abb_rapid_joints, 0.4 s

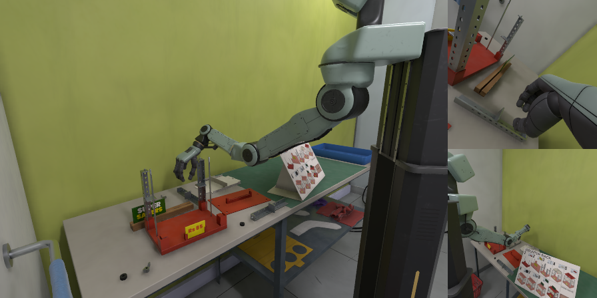R joints 38 51 54 43 -96 -78, 708 -306 107, 11 5 -99, 67 73 11, 25, tips 20 34 149, 31 78 150, 8 77 150, -13 48 79. Torso joints 580. Base. Camera 287 761 528, 19 -95 -24, -98 -19 -2
MoveAbsJ [38.2,51.0,54.1,43.3,-95.8,-78.2], vmax, fine, tool0;
g_MoveTo 24.8;
Set_thumb [19.7,34.1,148.6];
Set_index [30.8,78.4,149.7];
Set_middle [8.3,77.5,149.8];
Set_ring [-13.4,48.4,79.0];
Set_torso [580.4];
Set_base [0.0,0.0,0.0];

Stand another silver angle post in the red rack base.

MoveAbsJ [38.5,56.1,37.0,41.8,-92.4,-88.3], vmax, fine, tool0;
g_MoveTo 26.6;
Set_thumb [19.4,33.0,148.7];
Set_index [30.8,78.6,149.8];
Set_middle [8.3,78.6,149.9];
Set_ring [-13.4,48.4,80.3];
Set_base [-0.1,0.0,0.0];
